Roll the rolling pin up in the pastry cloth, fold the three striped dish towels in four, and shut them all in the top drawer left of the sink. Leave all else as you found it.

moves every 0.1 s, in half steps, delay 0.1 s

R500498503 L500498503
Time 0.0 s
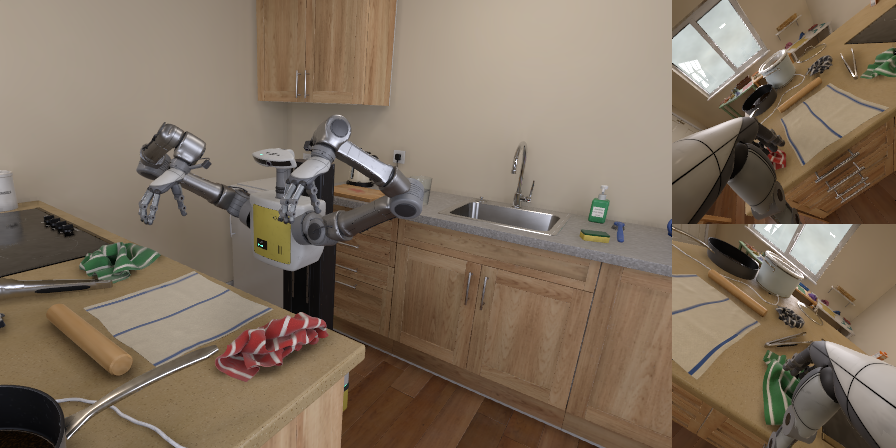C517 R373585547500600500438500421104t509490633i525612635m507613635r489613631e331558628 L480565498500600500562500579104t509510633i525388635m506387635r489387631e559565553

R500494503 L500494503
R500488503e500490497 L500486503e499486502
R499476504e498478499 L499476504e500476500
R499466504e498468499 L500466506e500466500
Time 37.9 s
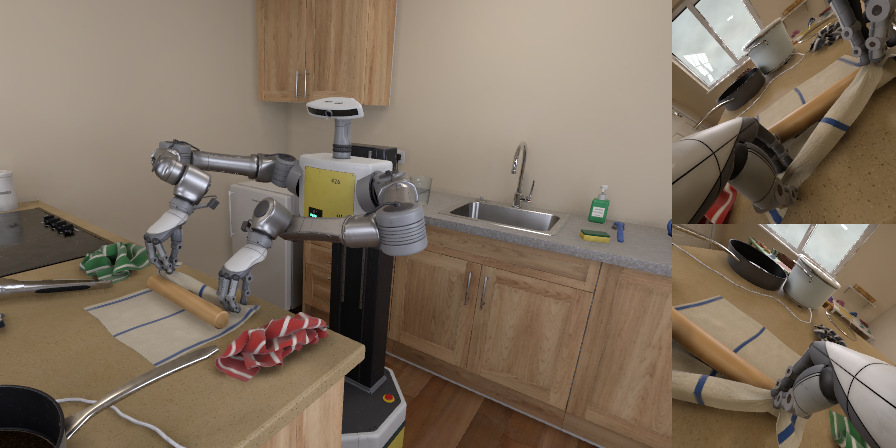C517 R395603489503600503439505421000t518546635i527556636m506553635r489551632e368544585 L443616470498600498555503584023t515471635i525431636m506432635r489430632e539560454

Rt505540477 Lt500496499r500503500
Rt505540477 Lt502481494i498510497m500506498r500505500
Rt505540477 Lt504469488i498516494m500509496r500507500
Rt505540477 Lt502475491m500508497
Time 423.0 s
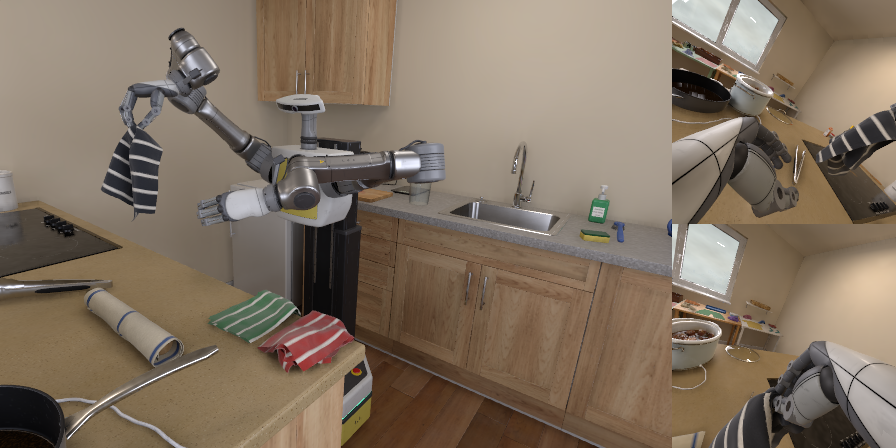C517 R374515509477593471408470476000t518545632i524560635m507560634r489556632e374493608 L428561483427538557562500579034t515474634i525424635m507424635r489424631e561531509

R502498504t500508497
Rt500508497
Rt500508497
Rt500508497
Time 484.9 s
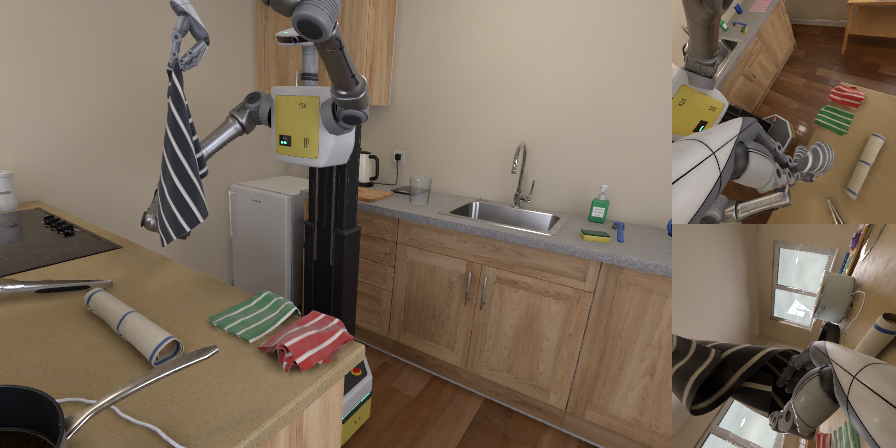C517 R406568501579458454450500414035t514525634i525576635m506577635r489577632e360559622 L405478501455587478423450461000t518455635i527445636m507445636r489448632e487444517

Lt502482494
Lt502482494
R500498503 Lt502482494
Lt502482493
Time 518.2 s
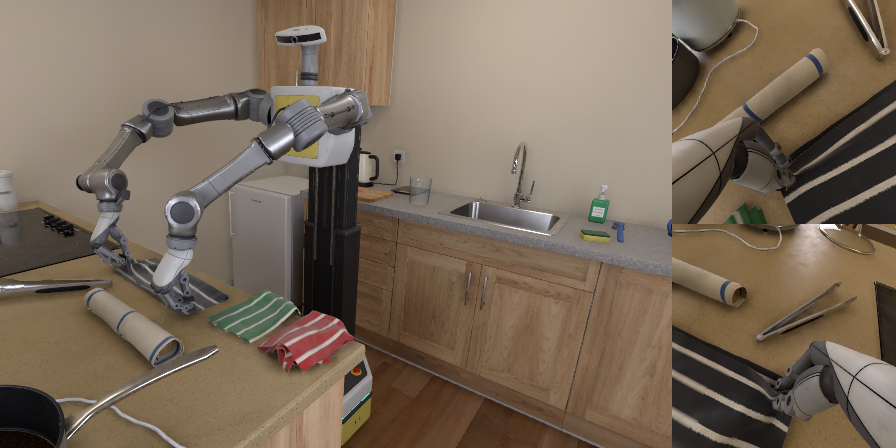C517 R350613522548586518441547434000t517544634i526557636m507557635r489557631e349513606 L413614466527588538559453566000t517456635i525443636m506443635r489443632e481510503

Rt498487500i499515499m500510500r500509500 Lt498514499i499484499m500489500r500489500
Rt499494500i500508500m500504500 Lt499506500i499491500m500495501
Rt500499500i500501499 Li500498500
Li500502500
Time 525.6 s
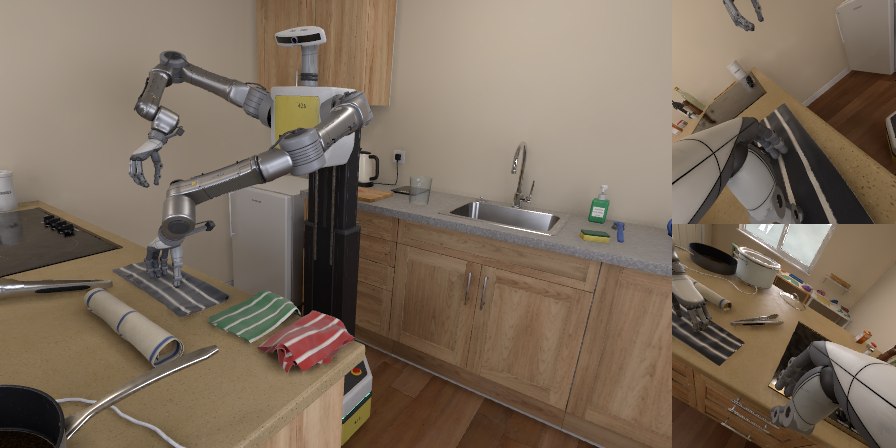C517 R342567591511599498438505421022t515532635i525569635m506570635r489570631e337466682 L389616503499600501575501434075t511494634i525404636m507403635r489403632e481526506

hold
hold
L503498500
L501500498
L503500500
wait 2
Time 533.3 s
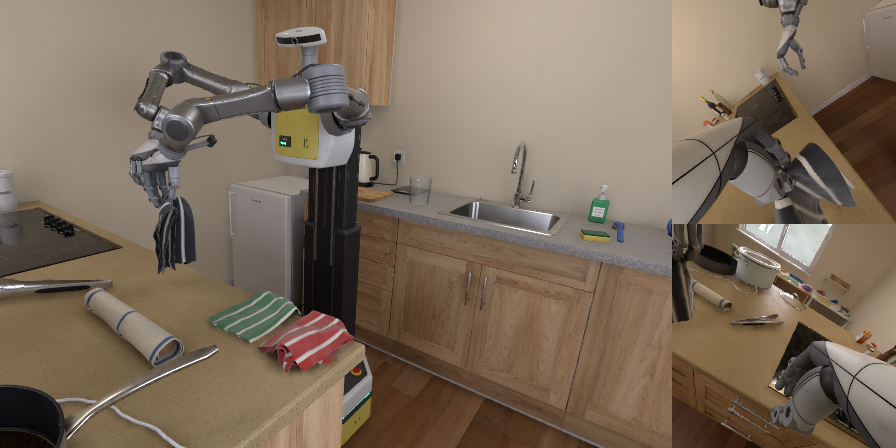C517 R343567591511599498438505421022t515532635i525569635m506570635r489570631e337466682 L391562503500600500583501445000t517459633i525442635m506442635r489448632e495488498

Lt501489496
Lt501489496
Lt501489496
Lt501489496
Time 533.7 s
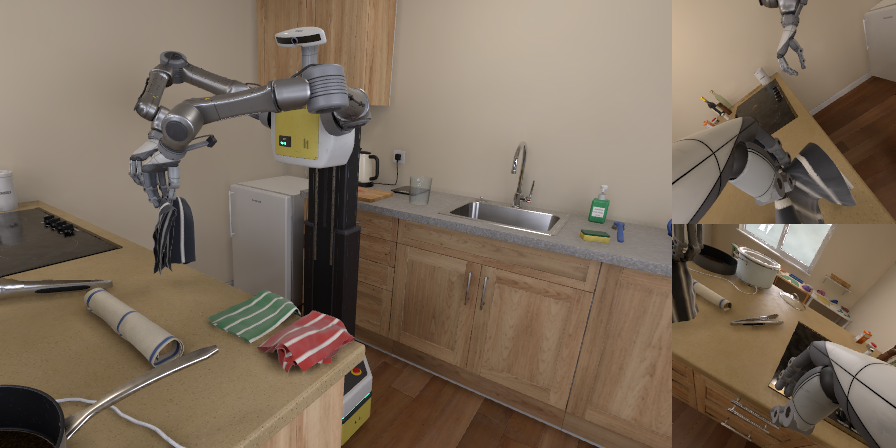C517 R342567591511599498438505421022t515532635i525569635m506570635r489570631e337466682 L391562503500600500583501445000t517459633i525442635m506442635r489448632e495488498

Lt501489496
Lt501489496
Lt501489496
Lt501489496
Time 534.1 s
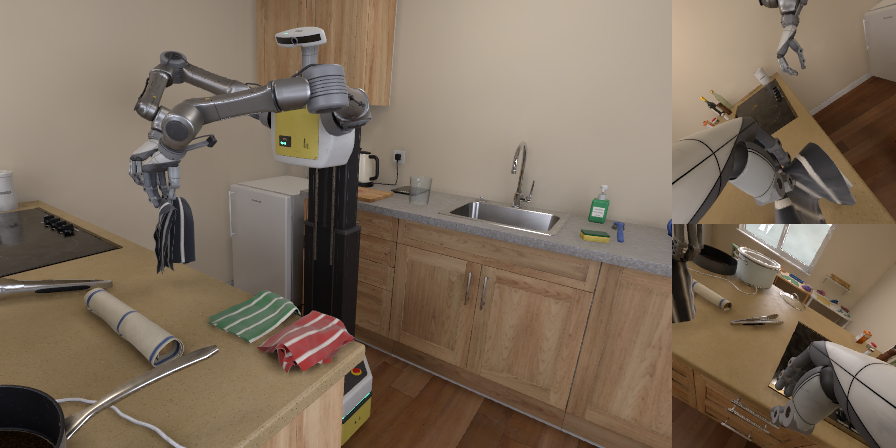C517 R342567591511599498438505421022t515532635i525569635m506570635r489570631e337466682 L391562503500600500583501445000t517459633i525443635m506442635r489448632e495488498

Lt501489496
Lt501489496
Lt501489496
Lt501489496
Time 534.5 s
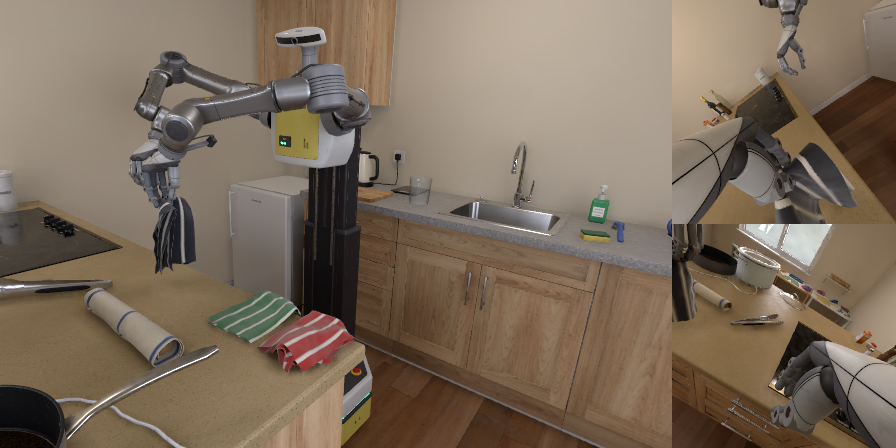C517 R342567591511599498438505421022t515532635i525569635m506570635r489570631e337466682 L391562503500600500583501445000t517459633i525443635m506442635r489448632e495488498

Lt501489496
Lt501489496
Lt501489496
Lt501489496
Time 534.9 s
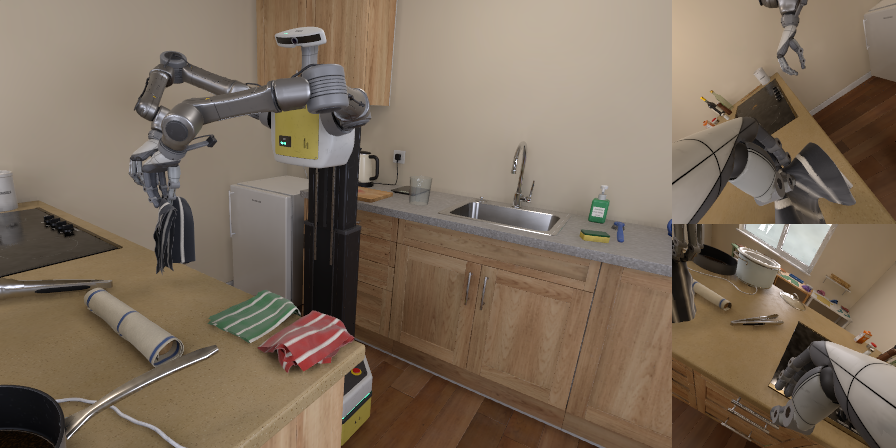C517 R342567591511599498438505421022t515532635i525569635m506570635r489570631e337466682 L391562503500600500583501445000t517459633i525443635m506442635r489448632e495488498

Lt501489496
Lt501489496
Lt501489496
Lt501489496
Lt501489496
Lt501489496
Lt501489496
Lt501489496
Lt501489496
L504498501500498500500t501489496
L511488502500492500500t501489496
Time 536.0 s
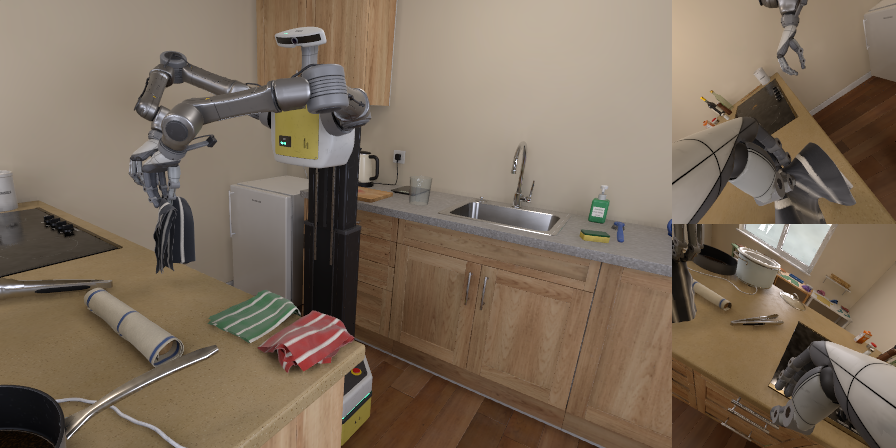C517 R342567591511599498438505421022t515532635i525569635m506570635r489570631e337466682 L391562503500600500583501445000t517459633i525443635m506442635r489448632e495488498

L523474501500482500500t501489496
L531464501500476500500t501489496e531452501
L534464500500474500500t501489496
L534464500500474500500t501489496
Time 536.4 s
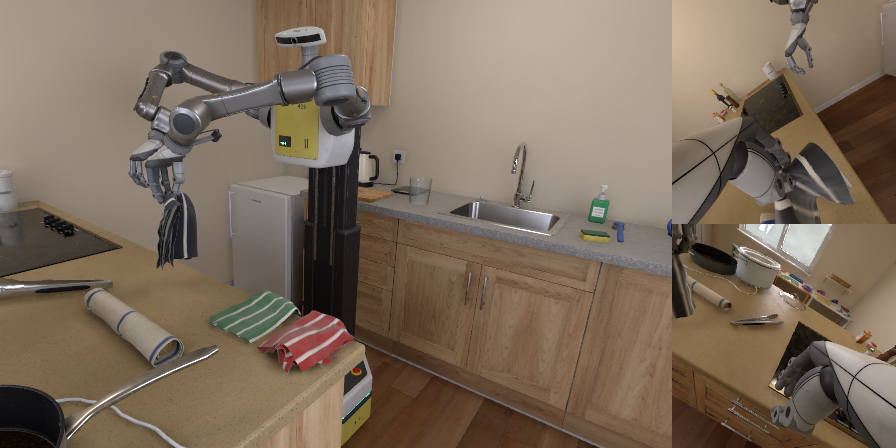C517 R342567591512599498438506421022t515532635i525569635m506570635r489570631e337466682 L395558503500600500589500455000t517459633i525443635m506442635r489448632e500482498

L535468499500474500500t501489496
L535468499500474500500t501489496
L537468500500474500500t501489496
L538468499500474500500t501489496e532452515
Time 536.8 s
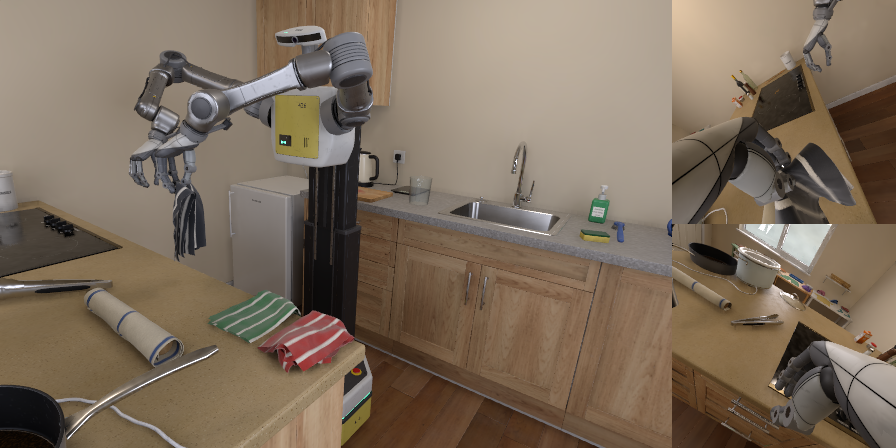C517 R342567591511599498438505421022t515532635i525569635m506570635r489570631e337465681 L402551502500600500596500473000t517459633i525443635m506442635r489448632e508471500

L541470498500474500500t501489496
L543472500500474500500t501489496
L544474498500474500500t501489496
L545474497500474500500t501489496
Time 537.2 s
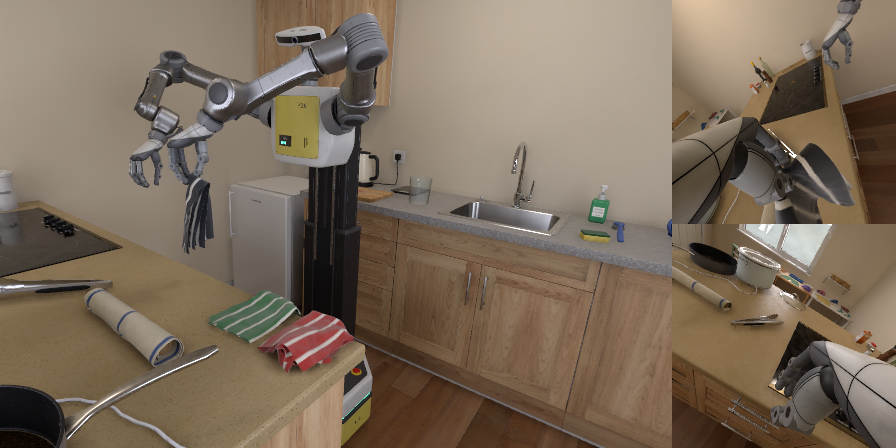C517 R343567591511599498438505421022t515532635i525569635m506570635r489570631e337466681 L410545502500600500600500492000t517459633i525443635m506442635r489448632e517461503

L547474498500474500500t501489496
L548474496501474498500t501489496
L549476495501474498500t501489496
L549476498500474500500t501489496
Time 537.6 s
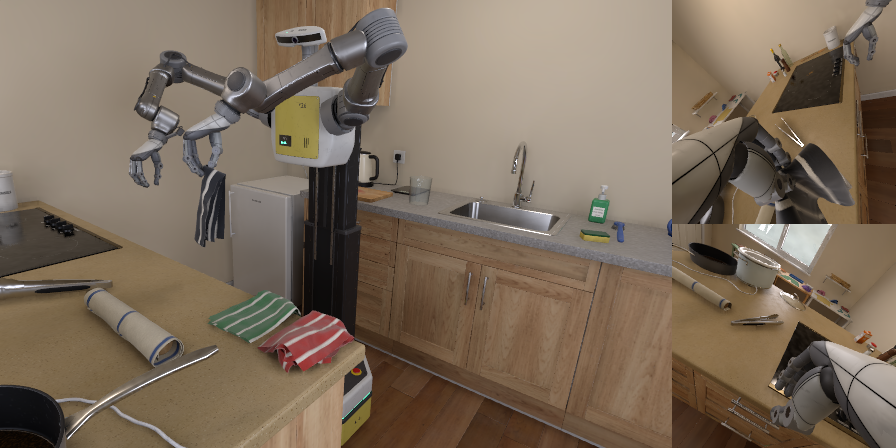C517 R343567590511599498438505421022t515532635i525569635m506570635r489570631e337466681 L419540501500600500599500512000t517459633i525443635m506442635r489448632e528458505

L549478498500474500500t501489496
L548478496500474500500t501489496e539492513
L546480495501474498500t501489496
L544482495501474498500t501489496
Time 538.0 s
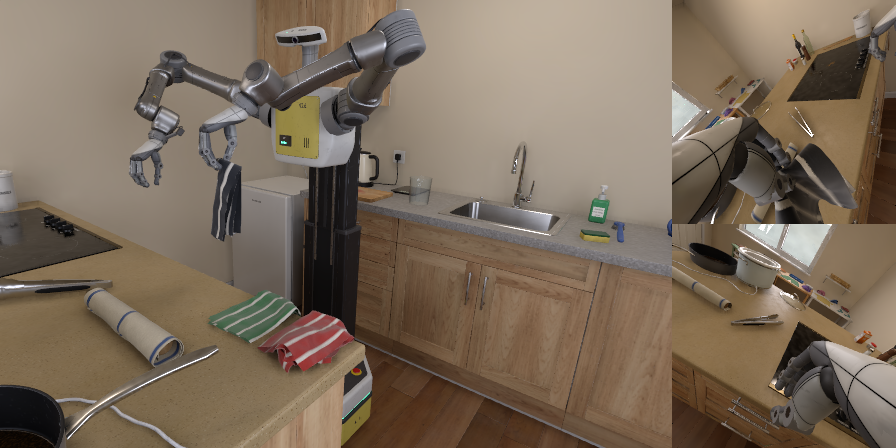C517 R343567590511599498438505421022t515532635i525569635m506570635r489570631e337465681 L429535499499600500595501531000t517459633i525443635m506442635r489448632e539457507

L541484496498474499500t501489496
L539484494498474499500t501489496
L539484494500474500500t501489496
L538486496501474498500t501489496
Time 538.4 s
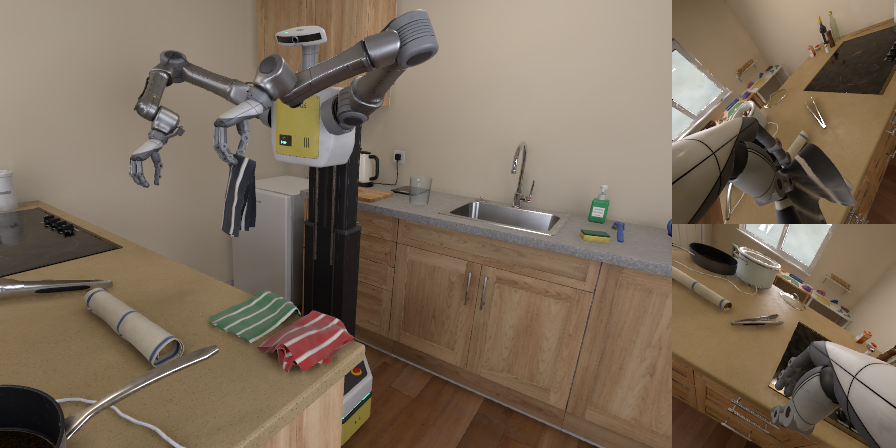C517 R343567590511599498438505421022t515532635i525569635m506570635r489570631e337465681 L438532498500600500587500550000t517459633i525443635m506442635r489448632e547457510

L537486497501474498500t501489496
L535488496500474500500t501489496
L536490495498474499500t501489496
L535490496498474499500t501489496
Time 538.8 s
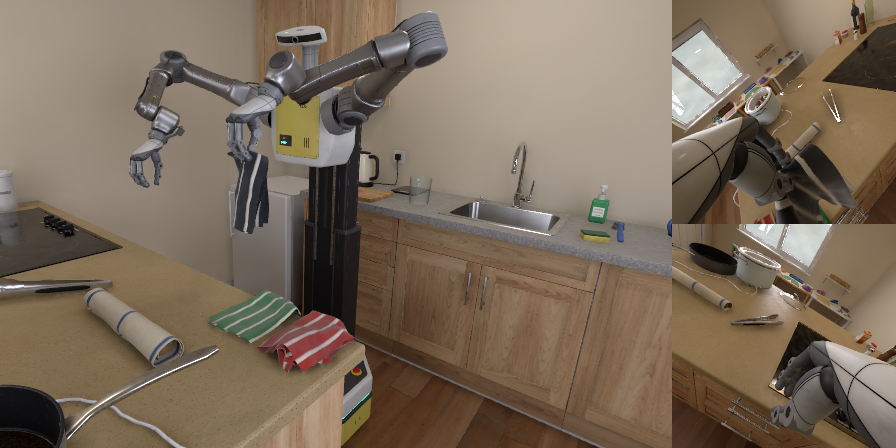C517 R343567590511599498438505421022t515532635i525569635m506570635r489570631e337465681 L445529496499600501575500566000t517459633i525443635m506442635r489448632e553458512

L534490495500474500500t501489496
L524494497501480498500t501489496
L514496499t501489496
L504498501t501489496
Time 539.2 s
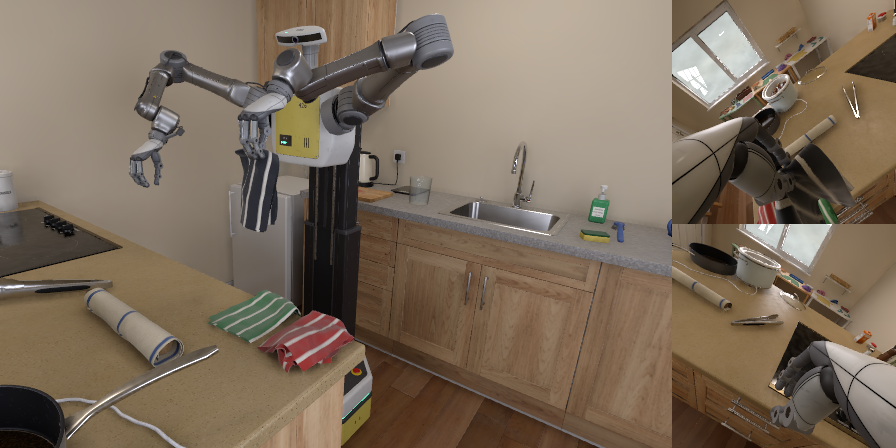C517 R343567590511599498438505421022t515532635i525569635m506570635r489570631e337465681 L452527495499600501563500578000t517459633i525443635m506442635r489448632e557458514

Lt501489496
Lt501489496
Lt501489496
Lt501489496
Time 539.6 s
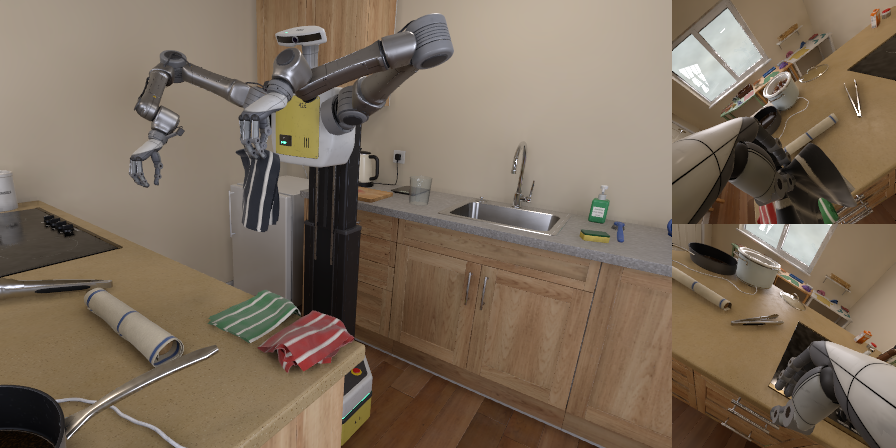C517 R343567590511599498438505421022t515532635i525569635m506570635r489570631e337465681 L452527495500600501562499578000t517459633i525443635m506442635r489448632e557458514

Lt501489496
Lt501489496 B500500501
Lt501489496 B499499505
Lt501489496 B498498511
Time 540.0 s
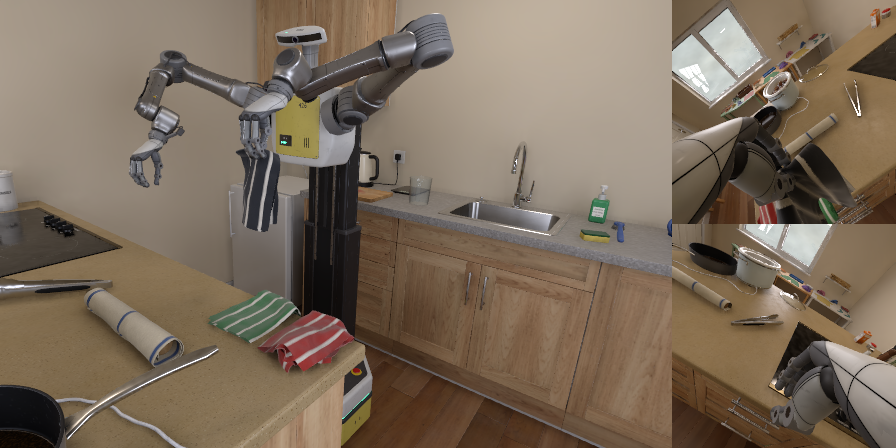C517 R343567590511599498438505421022t515532635i525569635m506570635r489570631e337465681 L452527495500600501562499578000t517459633i525443635m506442635r489448632e557458514

Lt501489496 B498497518
Lt501489496 B497496525
Lt501489496 B496494532
Lt501489496 B495493539
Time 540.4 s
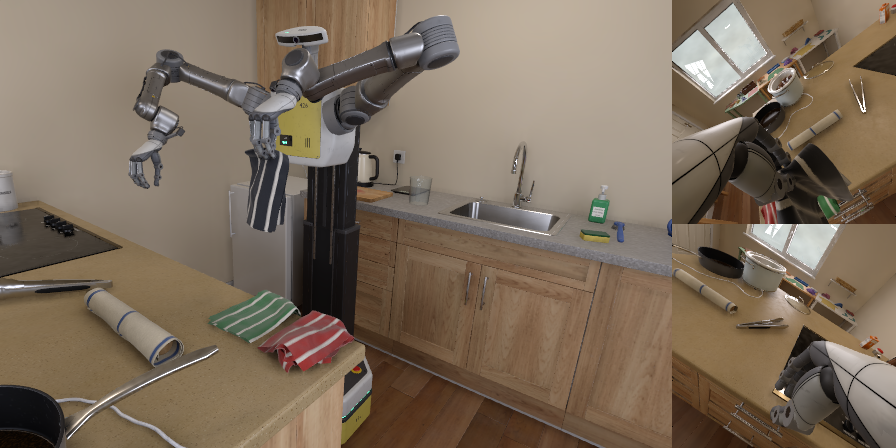C517 R345567585511599499442505418022t515532635i525569635m506570635r489570631e335465675 L460527495500600501558499582000t517459633i525443635m506442635r489448632e563458519

Lt501489496 B494492545
Lt501489496 B493492550
Lt501489496 B493491556
Lt501489496 B493489561
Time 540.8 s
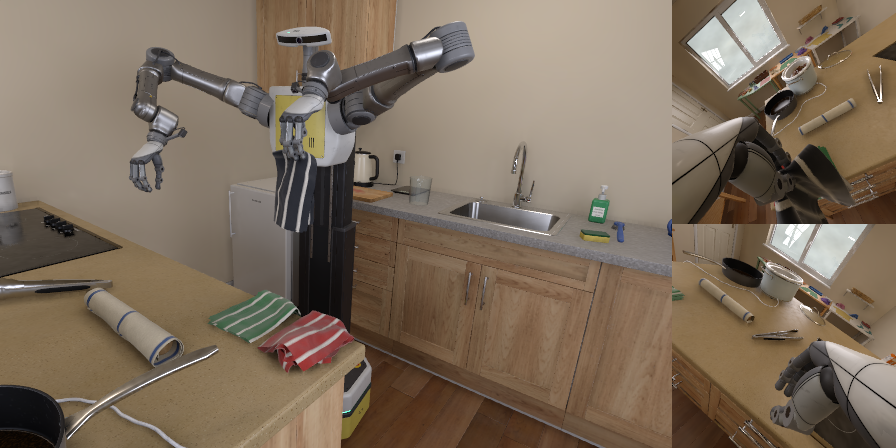C517 R353567571512599500454505412022t515532635i525569635m506570635r489570631e331465659 L478527497500600501547499588000t517459633i525443635m506442635r489448632e578458535

Lt501489496 B492488566
Lt501489496 B491488570
Lt501489496 B491487574
Lt501489496 B491486577
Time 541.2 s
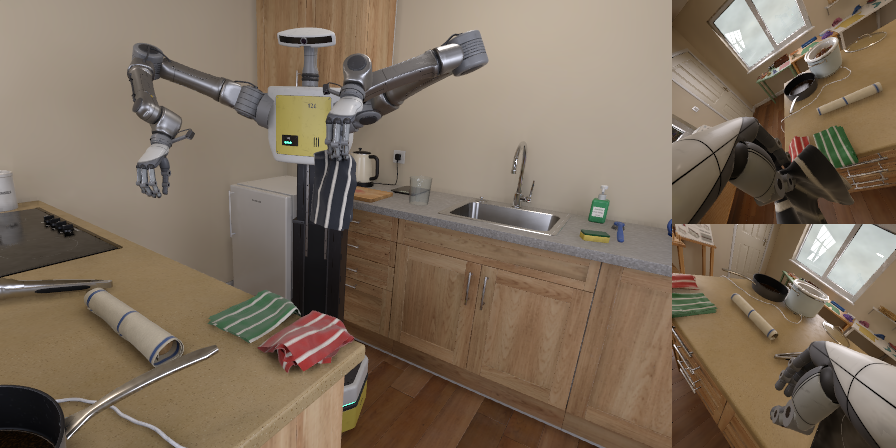C517 R368567552511599502472506404022t515532635i525569635m506570635r489570631e329465635 L505527504500600501529499596000t517459633i525443635m506442635r489448632e596458560

Lt501489496 B490486580
Lt501489496 B490486583
Lt501489496 B490485584
Lt501489496 B490485585
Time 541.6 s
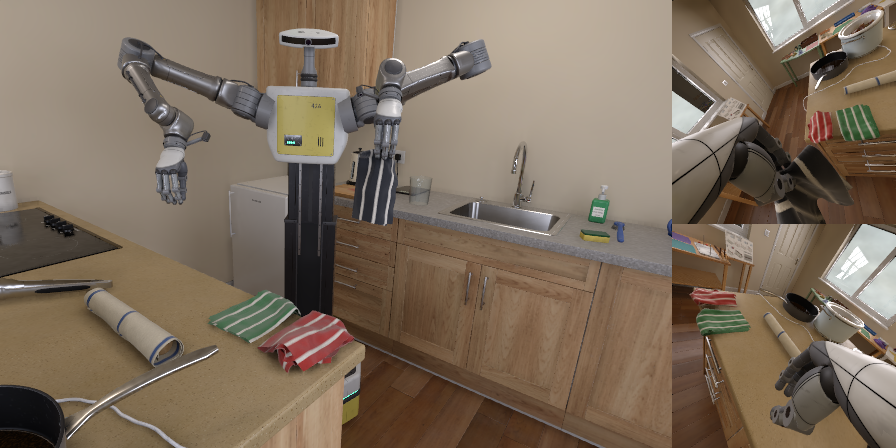C517 R391567534510599505495506400022t515532635i525569635m506570635r489570631e334465605 L536527520500600501505499600000t517459633i525443635m506442635r489448632e610458596

Lt501489496 B489485586
Lt501489496 B489485586
Lt501489496 B489485585
Lt501489496 B490485584
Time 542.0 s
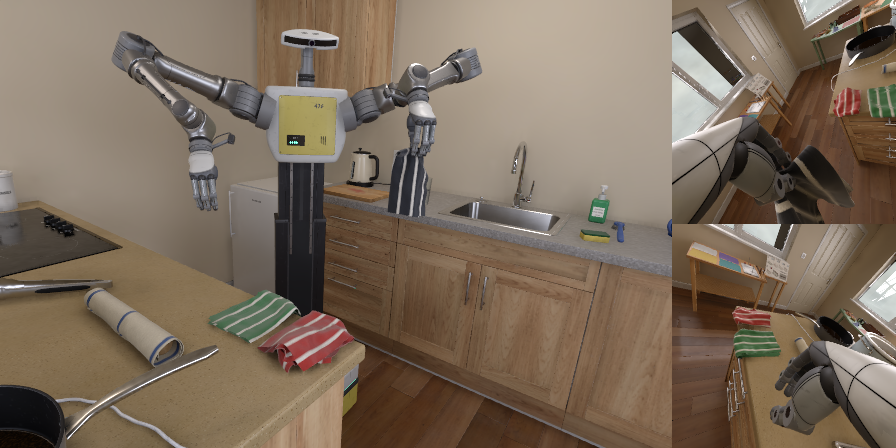C517 R419567521509599508521506402022t515532635i525569635m506570635r489570631e346465575 L563527544499600500480499598000t517459633i525443635m506442635r489448632e616458637

Lt501489496 B490486582
Lt501489496 B490486580
Lt501489496 B491486577
L497498503498498499500t501489496 B491487574
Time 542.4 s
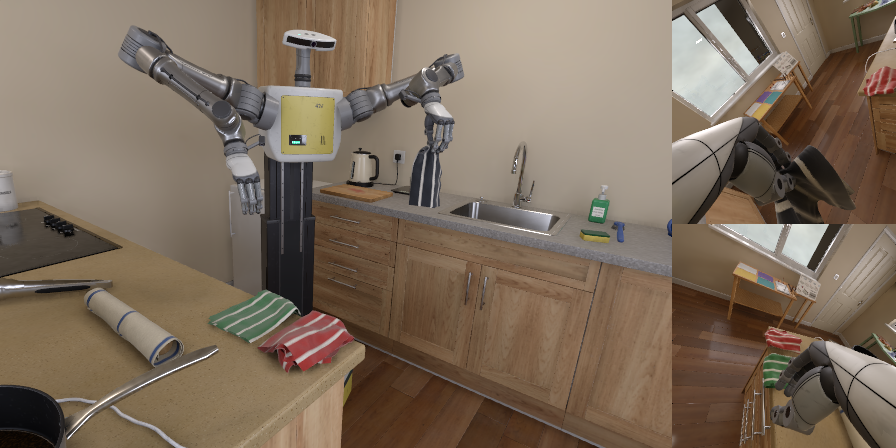C517 R449567516507599509544506410022t515532635i525569635m506570635r489570631e365465551 L583527573499600500457499590000t517459633i525443635m506442635r489448632e611458676

Lt501489496 B491488570
L499498502500500500500t501489496 B492489566
Lt501489496 B493489562
Lt501489496 B493490555
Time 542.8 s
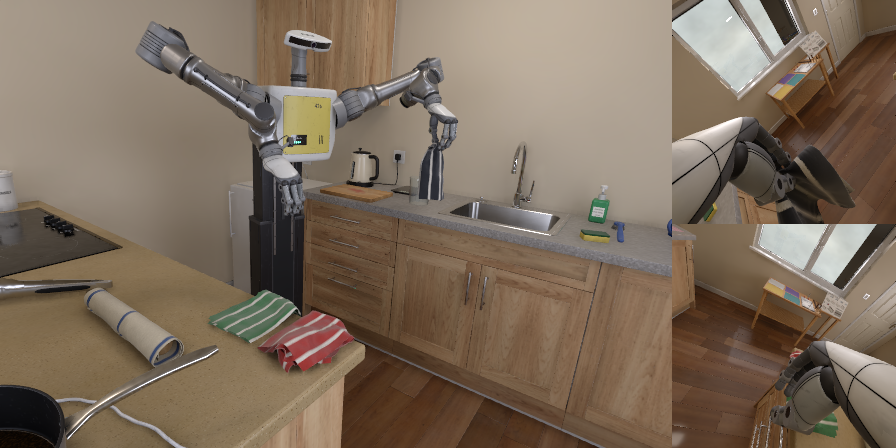C517 R475567518505599511562506422022t515532635i525569635m506570635r489570631e385465533 L593527602500600500438500578000t517459633i525443635m506442635r489448632e600458708

Lt501489496 B493491550
Lt501489496 B494493545
Lt501489496 B495494538
Lt501489496 B496494532
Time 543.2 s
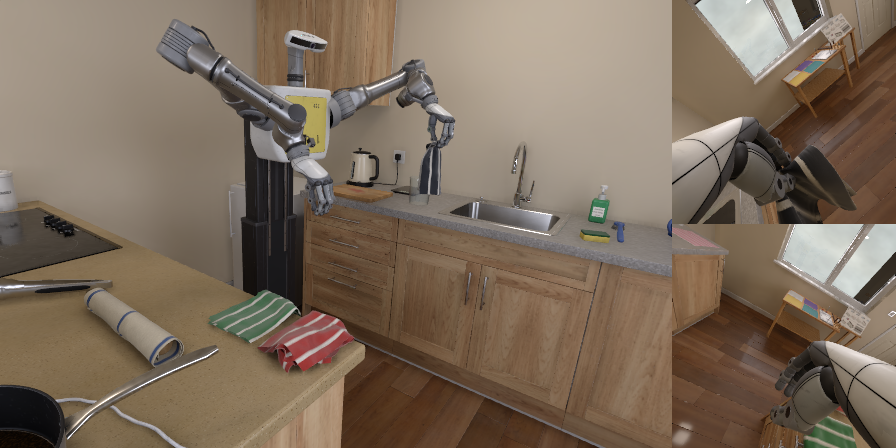C517 R493567522503599511573506432022t515532635i525569635m506570635r489570631e402465524 L597527623500600500427500568000t517459633i525443635m506442635r489448632e587458729

Lt501489496 B497495525
Lt501489496 B498497518
Lt501489496 B499499511
Lt501489496
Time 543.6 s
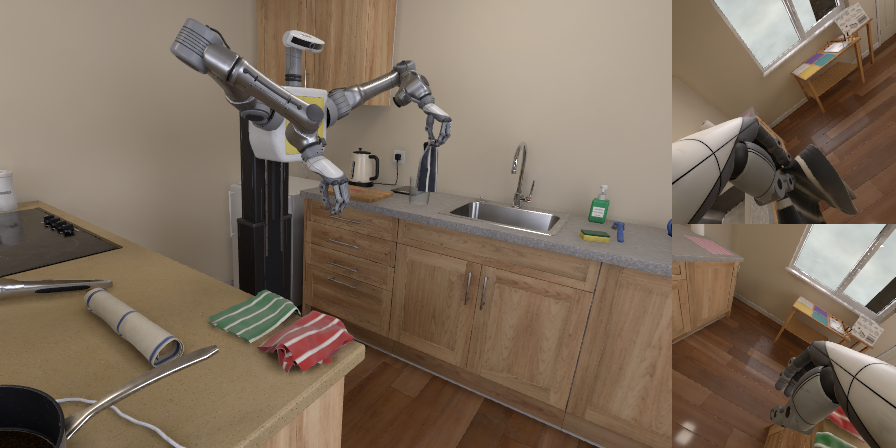C517 R502567525502599511578505438022t515532635i525569635m506570635r489570631e411465520 L598527634500600500422500562000t517459633i525443635m506442635r489448632e580458739

Lt501489496
Lt501489496
Lt501489496
Lt501489496
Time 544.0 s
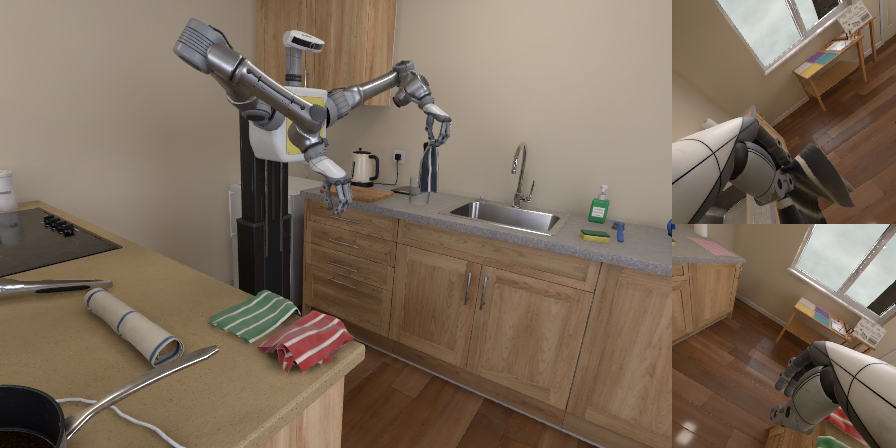C517 R503567526502599511579505439022t515532635i525569635m506570635r489570631e412465520 L598527636500600500421500561000t517459633i525443635m506442635r489448632e579458740

Lt501489496
Lt501489496
Lt501489496
Lt501489496
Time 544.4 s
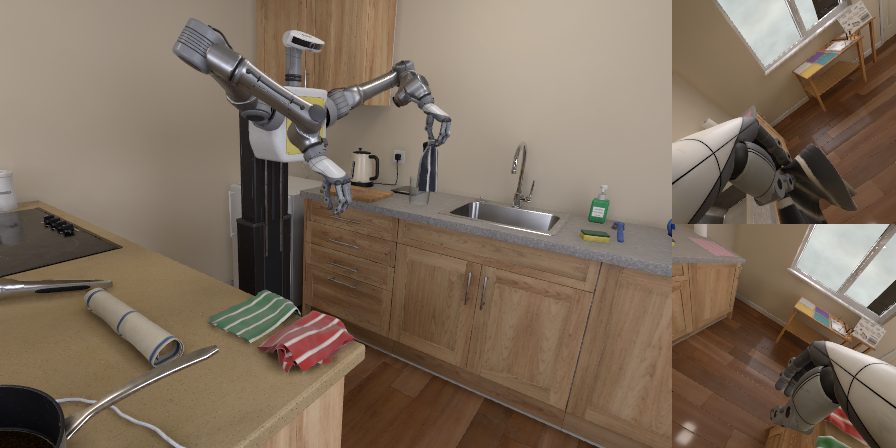C517 R503567526502599511579505438022t515532635i525569635m506570635r489570631e412465520 L598527636500600500421500562000t517459633i525443635m506442635r489448632e579458740

Lt501489496
Lt501489496
Lt501489496
Lt501489496
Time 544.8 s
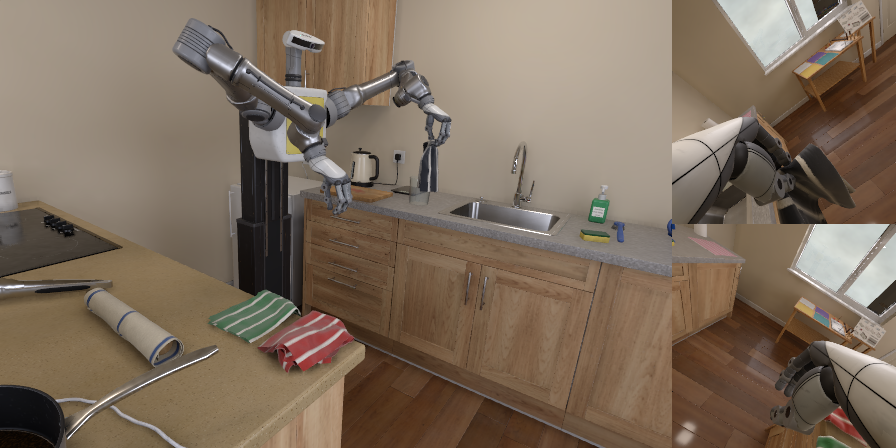C517 R503567526502599511579505438022t515532635i525569635m506570635r489570631e412465520 L598527636500600500421500562000t517459633i525443635m506442635r489448632e579458740

Lt501489496
Lt501489496
Lt501489496
Lt501489496
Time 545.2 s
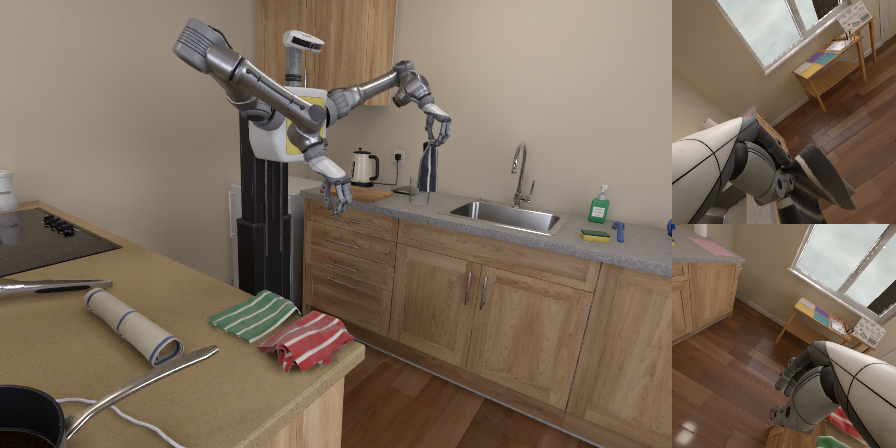C517 R503567526502599511579505438022t515532635i525569635m506570635r489570631e412465520 L598527636500600500421500562000t517459633i525443635m506442635r489448632e579458740

Lt501489496
Lt501489496
Lt501489496
Lt501489496
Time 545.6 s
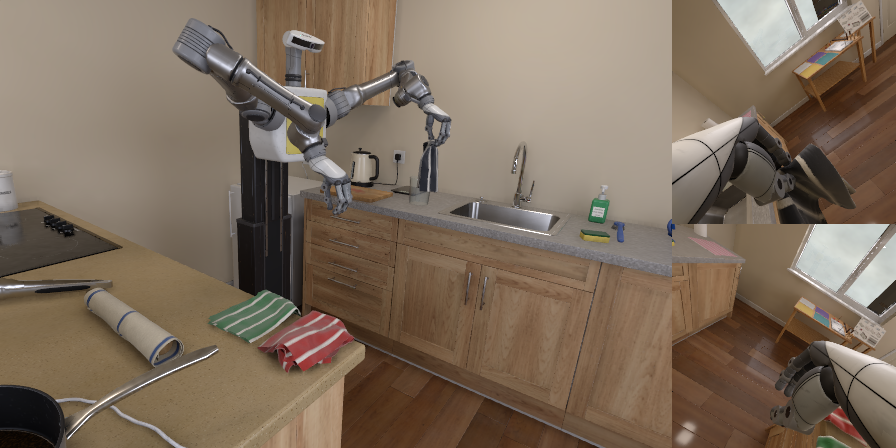C517 R503567526502599511579505438022t515532635i525569635m506570635r489570631e412465520 L598527636500600500421500562000t517459633i525443635m506442635r489448632e579458740

Lt501489496
Lt501489496
Lt501489496
Lt501489496
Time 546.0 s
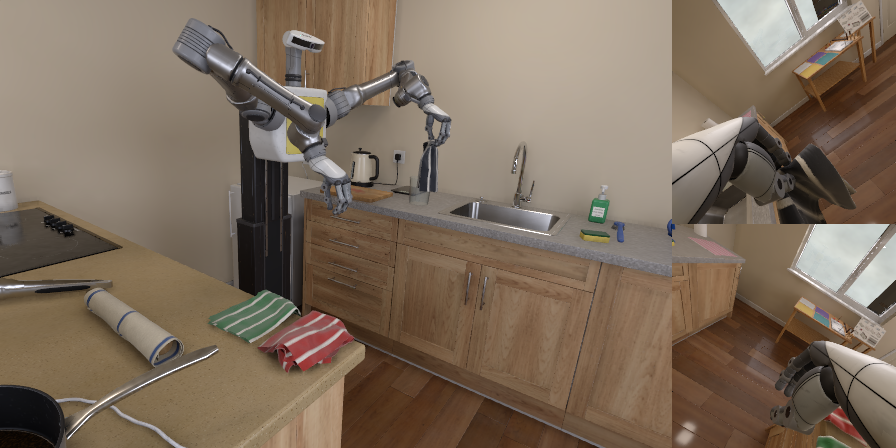C517 R503567526502599511579505438022t515532635i525569635m506570635r489570631e412465520 L598527636500600500421500562000t517459633i525443635m506442635r489448632e579458740

Lt501489496
Lt501489496
Lt501489496
Lt501489496
Lt501489496
Lt501489496
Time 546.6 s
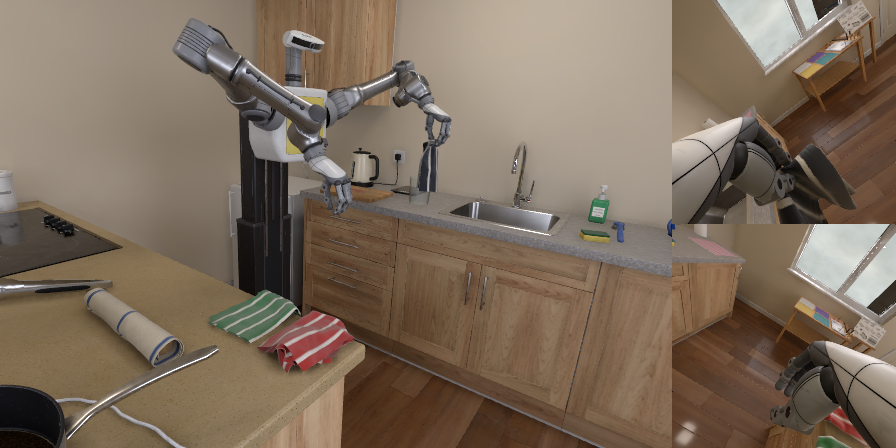C517 R503567526502599511579505438022t515532635i525569635m506570635r489570631e412465520 L598527636500600500421500562000t517459633i525443635m506442635r489448632e579458740

Lt501489496 B499499504
Lt501489496 B499498510
Lt501489496 B498497517
Lt501489496 B497496524
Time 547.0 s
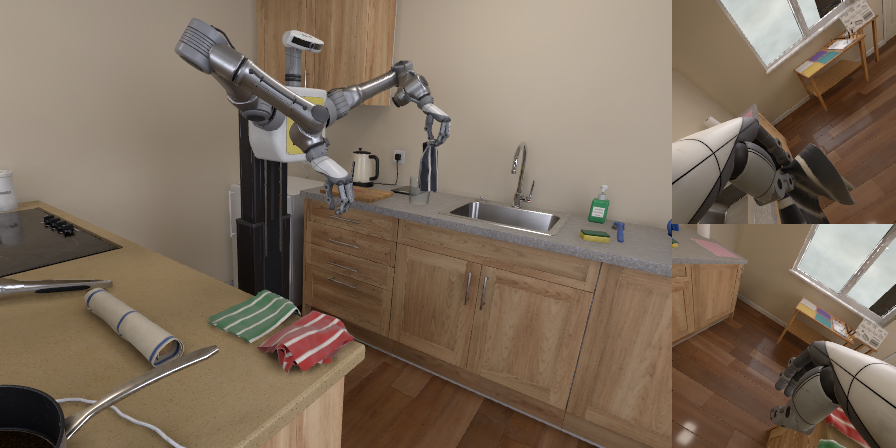C517 R505567527502599511580505440022t515532635i525569635m506570635r489570631e414465519 L598527638500600500420500560000t517459633i525443635m506442635r489448632e578458742

Lt501489496 B496495531
Lt501489496 B495494538
Lt501489496 B494493544
Lt501489496 B493491549
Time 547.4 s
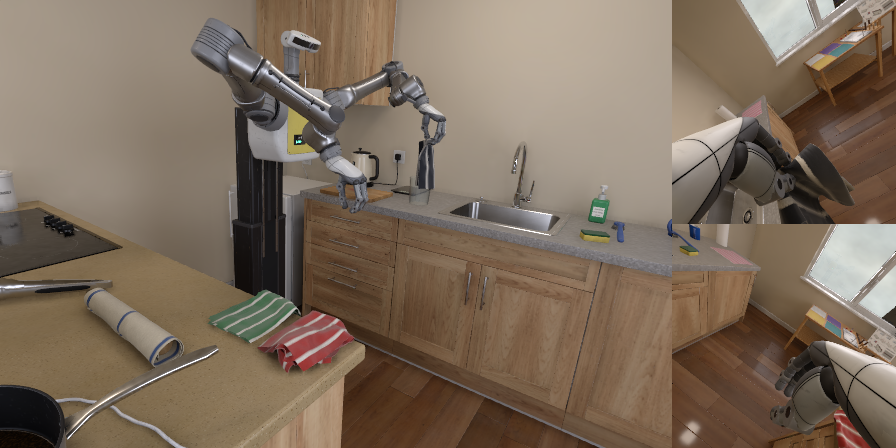C517 R516567532501599512585505448022t515532635i525569635m506570635r489570631e425465516 L598527653500600500414500552000t517459633i525443635m506442635r489448632e568458752

Lt501489496 B493490555
Lt501489496 B492489560
Lt501489496 B492489565
Lt501489496 B491488569
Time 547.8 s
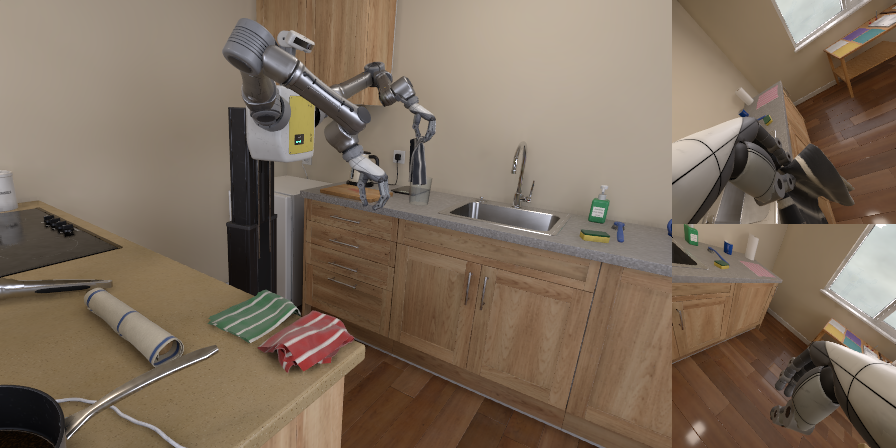C517 R533567544499599511593506463022t515532635i525569635m506570635r489570631e444465513 L593527676500600500407500537000t517459633i525443635m506442635r489448632e548458769

Lt501489496 B491487573
Lt501489496 B490487577
Lt501489496 B490486580
Lt501489496 B490485582
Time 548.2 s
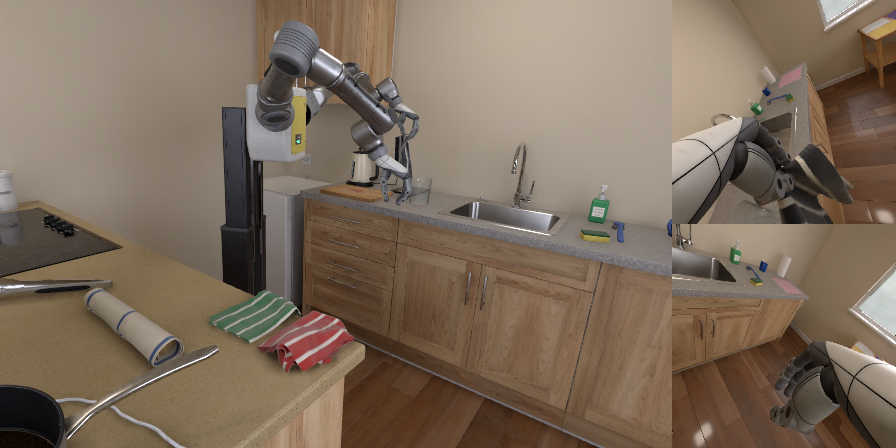C517 R552567564496599511599506485022t515532635i525569635m506570635r489570631e472465513 L581527706500600500401500515000t517458633i525443635m506442635r489448632e517458786

Lt501489496 B489485584
Lt501489496 B489485585
Lt501489496 B489485585
Lt501489496 B490485586
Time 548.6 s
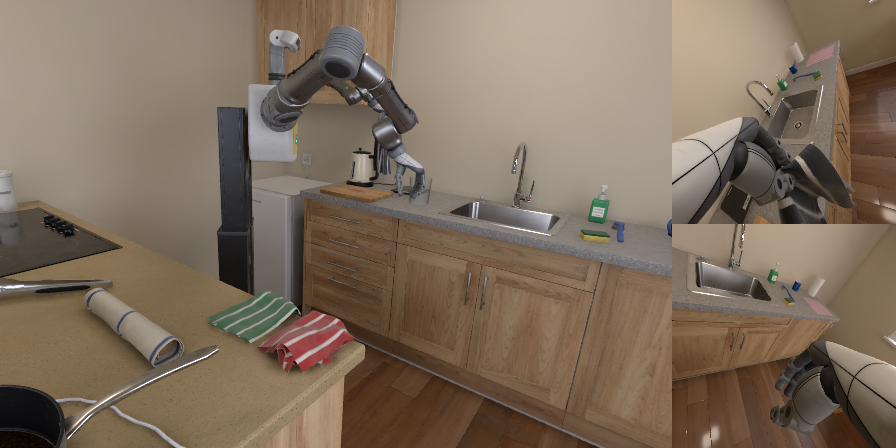C517 R567567590493599510599506510022t515532635i525569635m506570635r489570631e502465521 L560527735500600500401500490000t517458633i525443635m506442635r489448632e478458797

Lt501489496 B490485585
Lt501489496 B489485584
Lt501489496 B489485583
Lt501489496 B490486580
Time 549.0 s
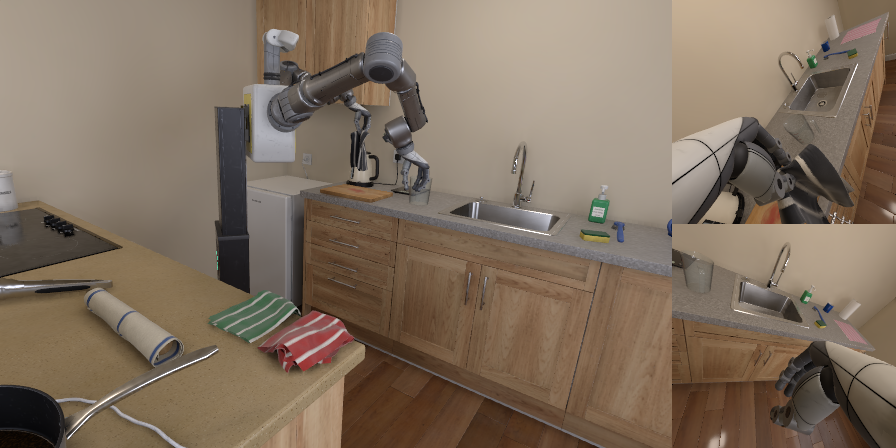C517 R575567620491599508594506535022t515532635i525569635m506570635r489570631e530465537 L532527759500600499406500465000t517458633i525443635m506442635r489448632e438458798

Lt501489496 B490486578
Lt501489496 B491487574
Lt501489496 B491488570
Lt501489496 B492489566
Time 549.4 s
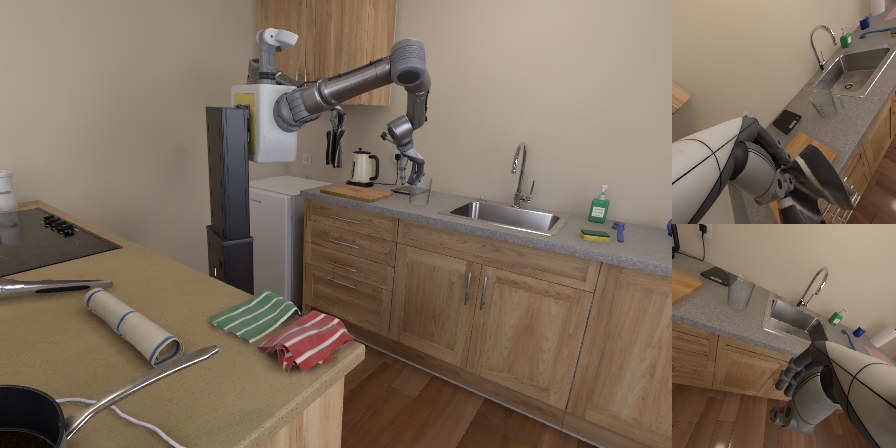C517 R576567648490599505583505555022t515532635i525569635m506570635r489570631e551465557 L502527773500600500417500445000t517458633i525443635m506443635r489448632e401458789

Lt501489496 B492489561
Lt501489496 B493490556
Lt501489496 B493491550
Lt501489496 B494492545
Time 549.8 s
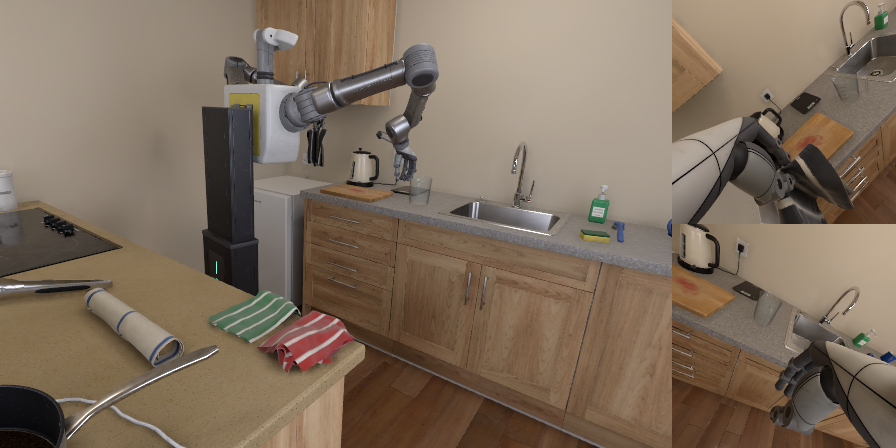C517 R572567669489599504572506569022t515532635i525569635m506570635r489570631e564465576 L478527779500600500428500431000t517458633i525443635m506443635r489448632e374458777

Lt501489496 B495494539
Lt501489496 B496495532
Lt501489496 B497496525
Lt501489496 B497497519
